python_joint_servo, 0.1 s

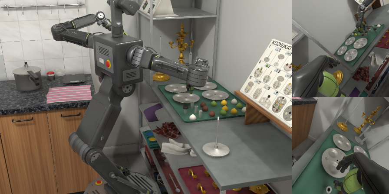R joints 67 74 -77 120 96 -49 -21, 384 -209 109, -4 6 -100, 47 88 3, 26, tips 15 26 124, 24 68 125, 6 67 125, -10 40 66, -21 39 60. L joints 78 129 -54 133 140 -64 -36, 230 344 313, 12 -11 -99, -72 67 -16, 96, tips 15 12 123, 21 -106 124, 4 -106 125, -13 -107 122, -28 -104 102. Torso joints 456. Base. Camera -858 -1568 800, 52 77 -37, 83 -56 -1
right.servo_j([1.170, 1.285, -1.345, 2.103, 1.684, -0.862, -0.371])
right.gripper.move(0.026)
right.move_thumb(0.015, 0.026, 0.124)
right.move_index(0.024, 0.068, 0.125)
right.move_middle(0.006, 0.067, 0.125)
right.move_ring(-0.010, 0.040, 0.066)
right.move_little(-0.021, 0.039, 0.060)
left.servo_j([1.359, 2.251, -0.949, 2.330, 2.445, -1.124, -0.631])
left.gripper.move(0.096)
left.move_thumb(0.015, 0.012, 0.123)
left.move_index(0.021, -0.106, 0.124)
left.move_middle(0.004, -0.106, 0.125)
left.move_ring(-0.013, -0.107, 0.122)
left.move_little(-0.028, -0.104, 0.102)
torso.move(0.456)
base.move(0.000, 0.000, 0.000)

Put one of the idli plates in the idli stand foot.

right.servo_j([1.183, 1.169, -1.364, 2.066, 1.670, -0.919, -0.450])
right.move_index(0.024, 0.067, 0.125)
right.move_middle(0.006, 0.068, 0.125)
left.servo_j([1.359, 2.251, -0.950, 2.330, 2.445, -1.124, -0.631])
